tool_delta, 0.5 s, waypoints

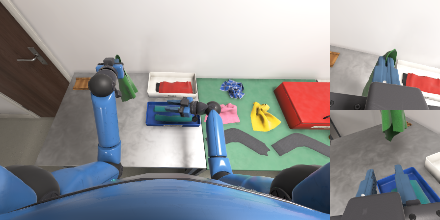R 20 666 408, -91 31 28, 29 0 96, 34. L -216 461 505, -7 41 91, 100 3 6, 2. Base. Head 0 60. Camera 891, 0 87 50, 100 0 0

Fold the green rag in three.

R495504504491491501500 L518505492500500500498 B500500500
